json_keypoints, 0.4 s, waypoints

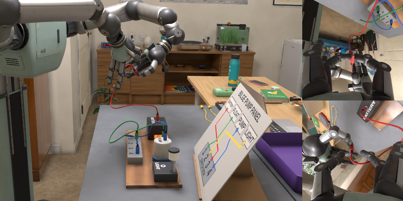R 516 -46 294, 12 68 -72, -49 -59 -64, 39, tips 0 -29 145, 23 100 132, 0 28 147, -23 102 129. L 524 -20 260, -50 -60 -63, 76 -65 1, 5, tips 0 13 128, 23 -78 145, 0 -10 130, -23 -77 145. Base. Camera 953 -1317 551, -26 92 -28, 96 28 3
{"right": {"points": [501.0, -128.5, 380.3, 530.3, -28.9, 313.2, 501.5, -64.0, 274.9], "thumb": [0.0, -29.4, 144.6], "index": [23.0, 99.6, 131.9], "middle": [0.0, 27.7, 146.7], "ring": [-23.0, 102.2, 129.4]}, "left": {"points": [583.5, 52.0, 335.0, 533.1, -27.6, 259.8, 514.1, -11.5, 259.6], "thumb": [0.0, 13.0, 128.1], "index": [23.0, -77.9, 145.3], "middle": [0.0, -9.6, 130.2], "ring": [-23.0, -77.4, 145.3]}, "base": [0.0, 0.0, 0.000]}

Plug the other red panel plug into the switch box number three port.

{"right": {"points": [500.8, -126.8, 380.5, 530.3, -27.0, 313.6, 501.0, -62.5, 274.8], "thumb": [0.0, -30.3, 144.3], "index": [23.0, 103.2, 128.4], "middle": [0.0, 28.1, 146.8], "ring": [-23.0, 101.9, 129.4]}, "left": {"points": [583.3, 52.8, 334.3, 531.0, -25.3, 259.0, 515.8, -12.4, 258.9], "thumb": [0.0, -4.1, 116.9], "index": [23.0, -77.6, 145.5], "middle": [0.0, 18.3, 107.2], "ring": [-23.0, -77.3, 145.3]}, "base": [0.1, 0.0, 0.000]}
